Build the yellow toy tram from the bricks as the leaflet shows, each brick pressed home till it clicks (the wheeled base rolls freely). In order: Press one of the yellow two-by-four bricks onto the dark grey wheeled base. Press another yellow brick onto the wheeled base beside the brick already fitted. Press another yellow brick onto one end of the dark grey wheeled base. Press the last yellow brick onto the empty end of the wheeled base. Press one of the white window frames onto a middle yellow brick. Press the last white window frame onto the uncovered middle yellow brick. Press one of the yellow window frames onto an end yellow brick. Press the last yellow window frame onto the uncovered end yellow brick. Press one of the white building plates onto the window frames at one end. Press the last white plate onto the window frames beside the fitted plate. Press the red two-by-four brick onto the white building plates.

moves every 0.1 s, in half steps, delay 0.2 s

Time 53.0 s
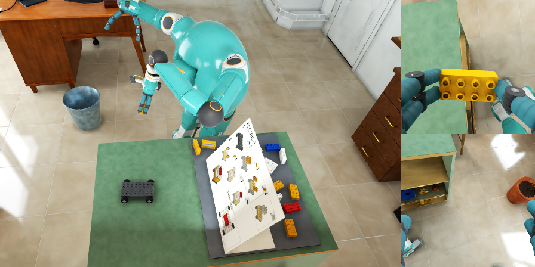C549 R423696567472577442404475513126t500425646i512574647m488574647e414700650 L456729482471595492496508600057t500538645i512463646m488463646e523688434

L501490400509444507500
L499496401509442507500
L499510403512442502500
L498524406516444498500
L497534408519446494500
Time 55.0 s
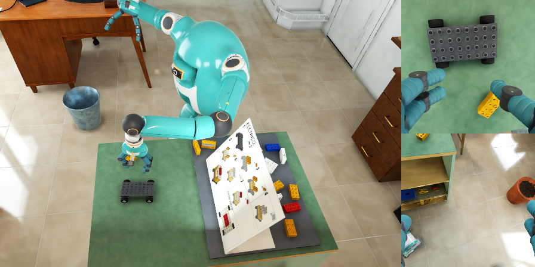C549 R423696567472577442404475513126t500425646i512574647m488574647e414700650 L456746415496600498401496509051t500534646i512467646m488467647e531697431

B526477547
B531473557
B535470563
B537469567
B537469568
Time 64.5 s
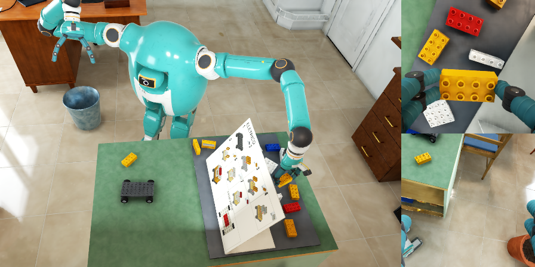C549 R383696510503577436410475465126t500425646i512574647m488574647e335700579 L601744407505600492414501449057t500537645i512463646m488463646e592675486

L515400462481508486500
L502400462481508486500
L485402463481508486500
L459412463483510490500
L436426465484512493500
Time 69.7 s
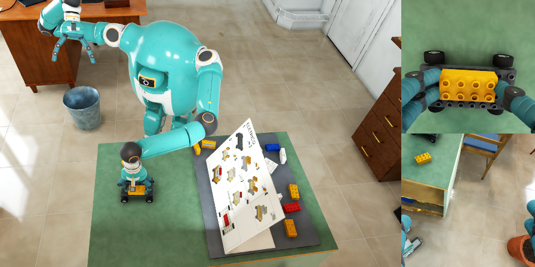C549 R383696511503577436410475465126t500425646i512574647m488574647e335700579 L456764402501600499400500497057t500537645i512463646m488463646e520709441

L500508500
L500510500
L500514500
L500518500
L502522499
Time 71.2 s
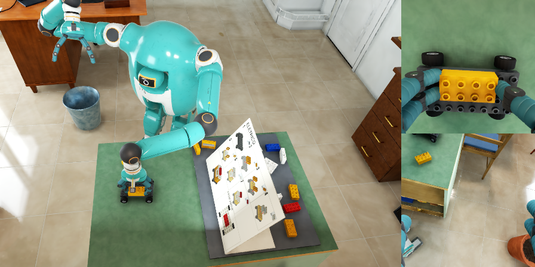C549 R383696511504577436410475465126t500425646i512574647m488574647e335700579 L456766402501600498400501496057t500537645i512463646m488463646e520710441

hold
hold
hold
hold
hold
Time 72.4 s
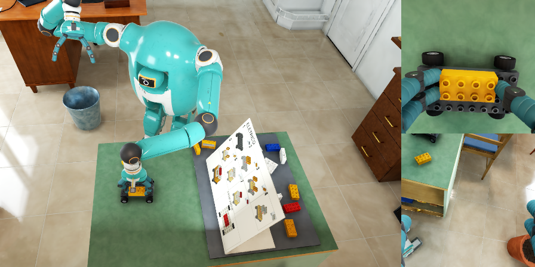C549 R383696511503577436410475465126t500425646i512574647m488574647e335700579 L456766402501600498400501496058t500538645i512463646m488463646e520710441

L500498500t500503500i500496500m500496500
L500494500t500508500i500492500m500492500
L499476503500498500500t500508500
L499456507499494503500t500505500
L493440526489482509500
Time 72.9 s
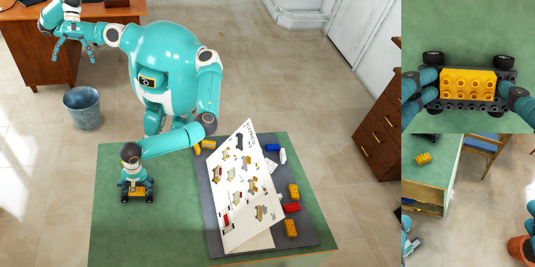C549 R383696511503577436410475465126t500425646i512574647m488574647e335700579 L456765402501600498400501496071t500545645i512456646m488456646e520710441

L487436548483468516500
L483448565482458520500
L479464576489452520500
L474482584503448512500
L470498590515448505500
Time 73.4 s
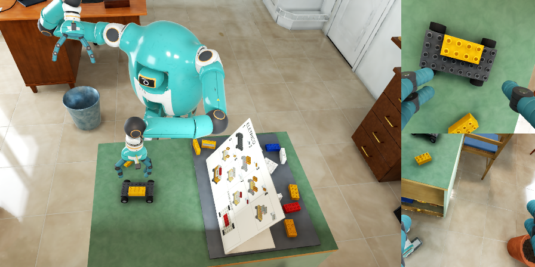C549 R383696511503577436410475465126t500425646i512574647m488574647e335700579 L453750413490598485405486471077t500548645i512453646m488453646e529705441

L468506591521448498500
L469510588523448493500e450498499
L472526580520452490500e452502500
L477542565516460491500e460520503
L486550540510476494500
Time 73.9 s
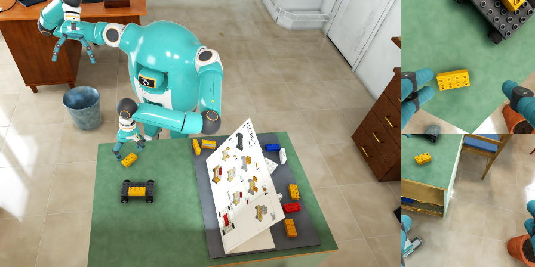C549 R383696511503577436410475465126t500425646i512574647m488574647e335700579 L445750437496600494431493428077t500548645i512453646m488453646e523706441

L496544517506490498500
L500526504
hold
hold
hold
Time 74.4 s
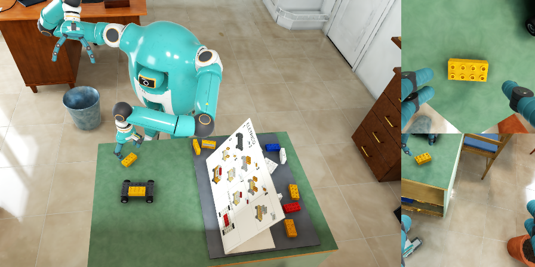C549 R383696511503577436410475465126t500425646i512574647m488574647e335700579 L443760445500600500442500418077t500548645i512453646m488453646e517712441

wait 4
L498518501
L495538504
L495554504500502500500
L499556503
L500546500
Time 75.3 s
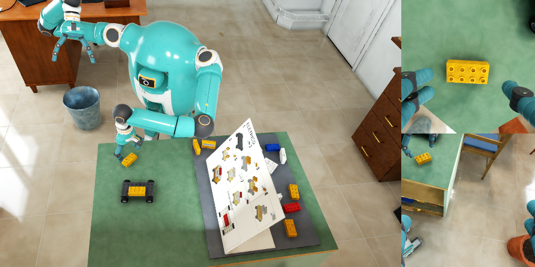C549 R383696511503577436410475465126t500425646i512574647m488574647e335700579 L442764445500600500442500418077t500548645i512453646m488453646e517714442

L500528500
L500512500
hold
L500500500
hold
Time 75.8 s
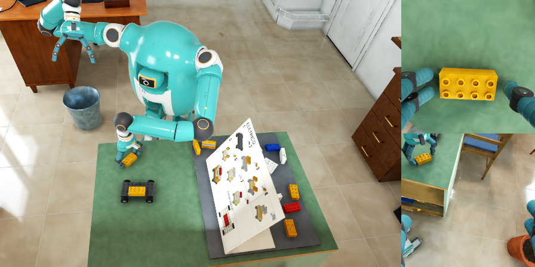C549 R383696511503577436410475465126t500425646i512574647m488574647e335700579 L442774446500600500442500419077t500548645i512453646m488453646e517719443

Lt500495500i500505500m500505500
Lt500487500i500512500m500512500
L498500501i500512500m500512500
Lt500493500i500506500m500505500
Lt500484497i500512498m500512498
Lt500473493i500520496m500520496
Lt500471491i500523495m500522495
Lt500469491i500525495m500525495
hold
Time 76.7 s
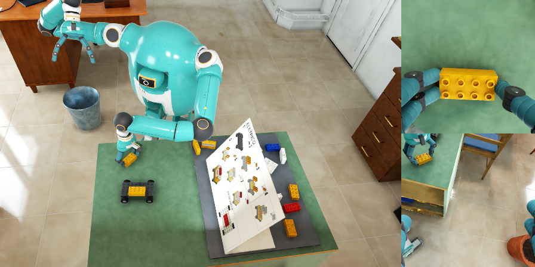C549 R383696511503577436410475465126t500425646i512574647m488574647e335700579 L442774446500600500442500419058t500537645i512462646m488462646e517719443

hold
L500498500
L500484500
L500466500
L500448500
L500440500
L500446500
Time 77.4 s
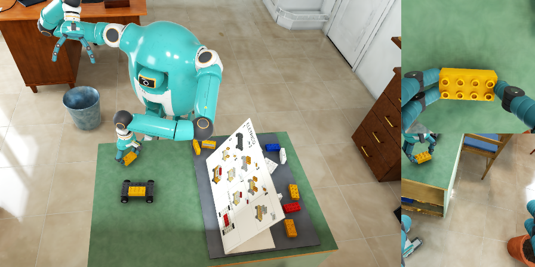C549 R383696511503577436410475465126t500425646i512574647m488574647e335700579 L442770446500600500441500419057t500537645i512462646m488462646e517717443

L501462502
L500480500
L500494500
hold
hold
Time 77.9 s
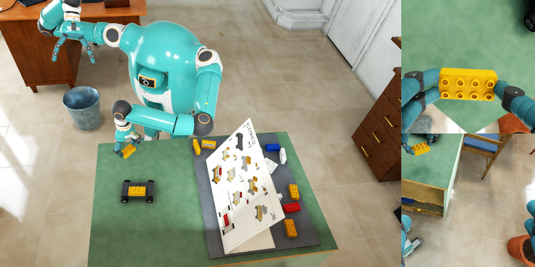C549 R383696511503577436410475465126t500425646i512574647m488574647e335700579 L442759446499600500442500419057t500537645i512462646m488462646e516711441

hold
L507484484496512502500
L514466466491528506500
L522456448488542507500
L528454435483550507500
L532454429483554505500
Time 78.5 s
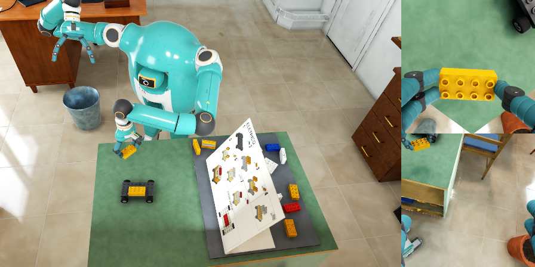C549 R383696511503577436410475465126t500425646i512574647m488574647e335700579 L443755442498600497434496425057t500537645i512462646m488462646e519708441

L531458427484556502500
L531474423490558497500
L530494421501556491500
L526520427511548485500
L521540440518540482500
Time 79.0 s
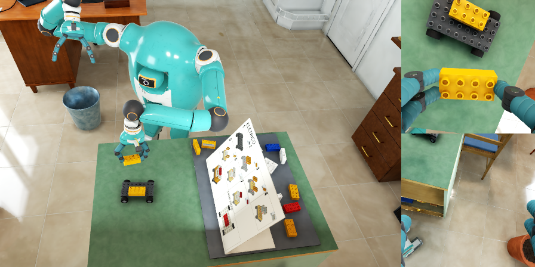C549 R383696511503577436410475465126t500425646i512574647m488574647e335700579 L451744423491599488406487468057t500537645i512462646m488462646e529701441

L512550465514524488500
L504548488505510496500
L501530497
hold
L500500500
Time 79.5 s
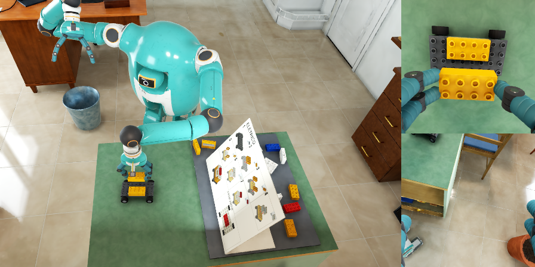C549 R383696511503577436410475465126t500425646i512574647m488574647e335700579 L456754410499600501400499496057t500537645i512462646m488462646e524704440

hold
L500502500
L499510503499500498500
L499520503
L499530503
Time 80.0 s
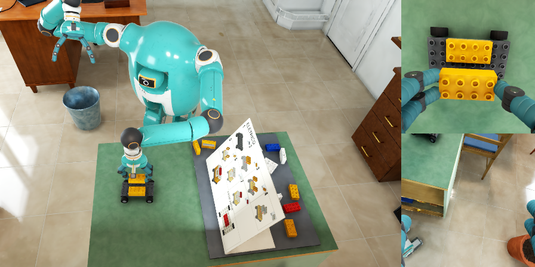C549 R383696511503577436410475465126t500425646i512574647m488574647e335700579 L456756410500600500400500496057t500537645i512462646m488462646e525704440

L498536501501500497500
L500532500
L500522500
L500510500
hold
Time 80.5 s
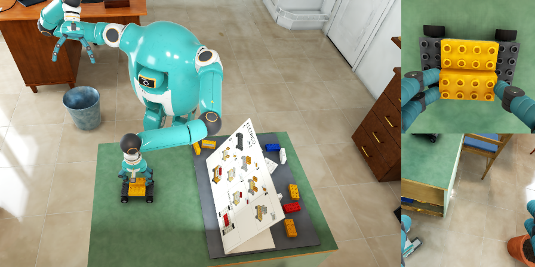C549 R383696511503577436410475465126t500425646i512574647m488574647e335700579 L456763410501600500400501496057t500537645i512462646m488462646e523708441

hold
L501502497499502503500
hold
hold
hold
L500504500500498500500
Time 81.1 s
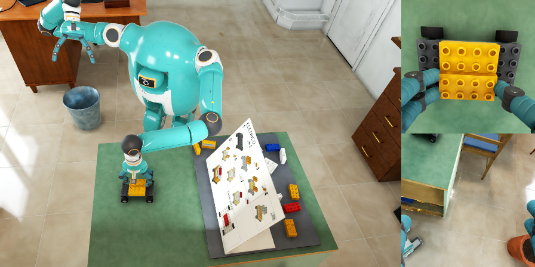C549 R383696511503577436410475465126t500425646i512574647m488574647e335700579 L456765410500600500400500497057t500537645i512462646m488462646e524709441

L500508500502498499500
L500512500
L500512500
L500516500502500499500
L501520497504500500500
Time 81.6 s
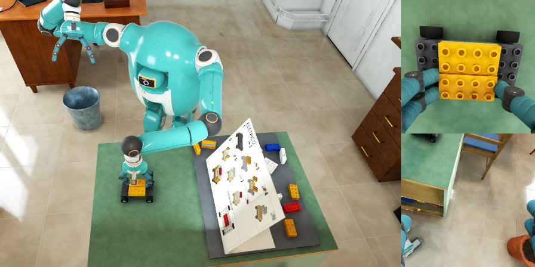C549 R383696511503577436410475465126t500425646i512574647m488574647e335700579 L456766410500600500400500497057t500537645i512462646m488462646e524709441

L502524499506500500500
L502526499
L502530499
L504530498
hold
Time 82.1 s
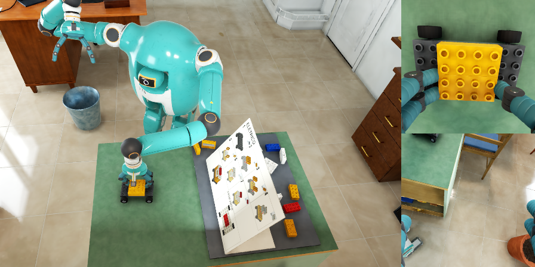C549 R383696511503577436410475465126t500425646i512574647m488574647e335700579 L456766410500600503400500497057t500537645i512462646m488462646e523710441

hold
L504522498
L504514500
L504508500497500499500
L503502501496500500500
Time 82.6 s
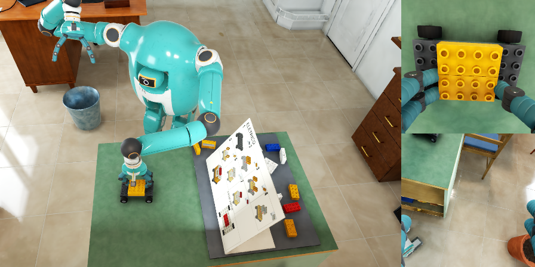C549 R383696511504577436410475465126t500425646i512574647m488574647e335700579 L456767410500600503400500497057t500537645i512463646m488463646e522710441

L503502501496500500500
L500502500
hold
hold
hold
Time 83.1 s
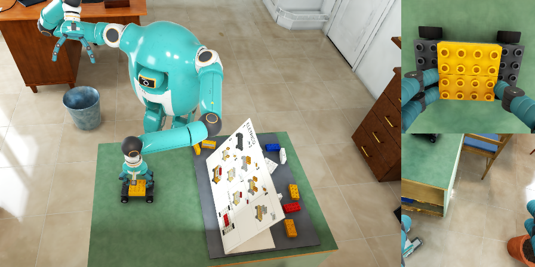C549 R383696511503577436410475465126t500425646i512574647m488574647e335700579 L456766410501600500400501497057t500537645i512462646m488462646e524710441

hold
Lt500477495i500519497m500519497
L500500500t500492499i500507500m500506500
Lt500501500i500499500m500499500
L500500500t500502500i500498500m500498500
L500498500t500503500i500497500m500497500
L500494500t500503500i500496500m500496500
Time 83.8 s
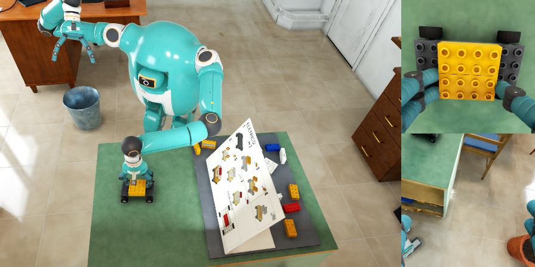C549 R383696511503577436410475465126t500425646i512574647m488574647e335700579 L456766410501600500400501497061t500539645i512461647m488461647e524709441

L502474499t500509500i500493500m500493500
L507454497498498501500t500507500
L526432489494492500500
L545422484490488502500i500499500m500499500
L560418478486486503500
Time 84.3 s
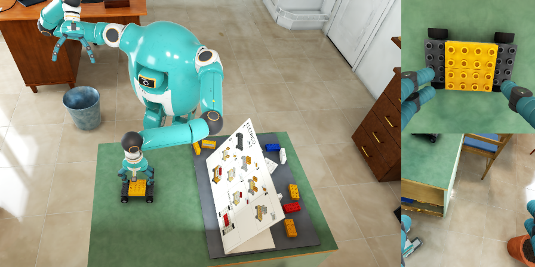C549 R383696511503577436410475465126t500425646i512574647m488574647e335700579 L457759409500600499400500495076t500547645i512454647m488454647e525706441

L562426477486486503500
L539454484492490501500
L513486495
hold
hold
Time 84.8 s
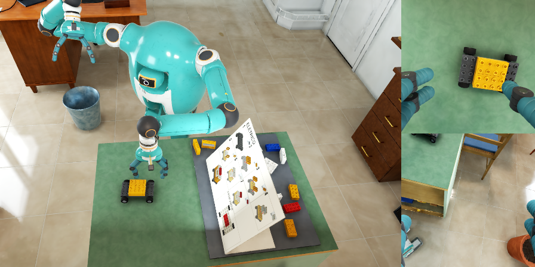C549 R383696511503577436410475465126t500425646i512574647m488574647e335700579 L470741404499599489401497485077t500547645i512453647m488453646e538697442

L528468489493494503500t500499500
L558434479486486503500t500495500i500503500m500504500
L571418473484482504500t500499500i500502500m500502500
L567422475485484506500t500494500i500505500m500505500
L567424475485484506500t500501500i500501500m500499500
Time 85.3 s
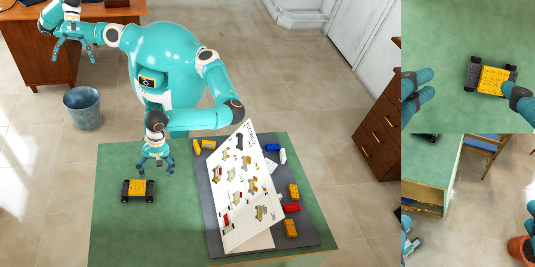C549 R383696511503576436410475465126t500425646i512574647m488574647e335700579 L478732401498598482403494478073t500545645i512455647m488455646e543693443

L570424476485484506500m500499500
L575426476485482506500i500498500
L581434476487482505500
L586440478489482505500i500499500
L589446481489480505500
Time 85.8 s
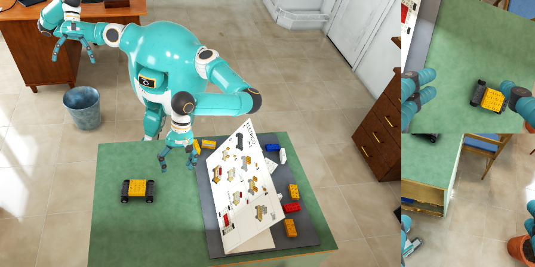C549 R383696511503577436410475465126t500425646i512574647m488574647e335700579 L497711394496595468408484464073t500545645i512456647m488455647e557684449

L595454483491478504500
L597462484493478503500
L602470486494480502500
L603478488494480502500
L605486492496478502500
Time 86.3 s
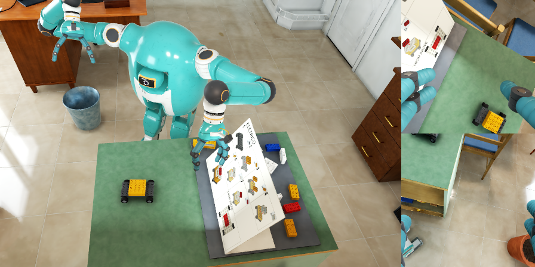C549 R383696511503577436410475465126t500425646i512574647m488574647e335700579 L523698389499591459417477449073t500545645i512455647m488455646e570679458

L605492494498478501500
L606498496498478501500
L606500496500478500500
L606502496499478498500
L606504496499478498500
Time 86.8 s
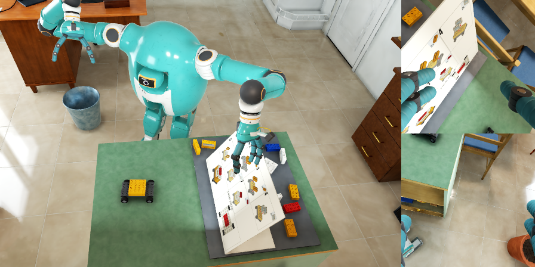C549 R383696511504577436410475465126t500425646i512574647m488574647e335700579 L553695387506590458430474434073t500545645i512455647m488455646e581677468

L605504498497478499500
L605506498498478501500
L606512500499478503500
L604520505501478502500
L600530511503476503500
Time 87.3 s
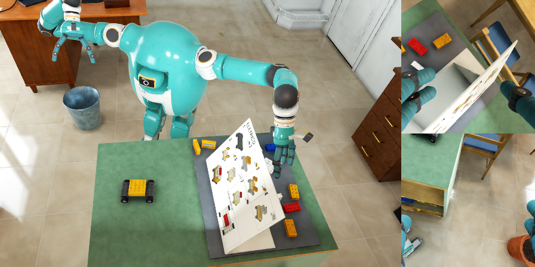C549 R383696511503577436410475465126t500425646i512574647m488574647e335700579 L582696386515590459445473421073t500545645i512455647m488455646e587675476

L595542515505476507500
L584556522508476510500
L572568529513476512500
L555580534516478513500
L537588539517480515500
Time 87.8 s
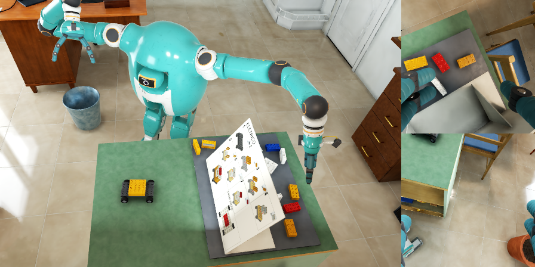C549 R383696511503577436410475465126t500425646i512574647m488574647e335700579 L608708391517593468466475409073t500545645i512455647m488455646e589675481

L526592543519480516500
L520594544521482515500
L515594542521484515500
L513594542521484515500
L511592537518488512500
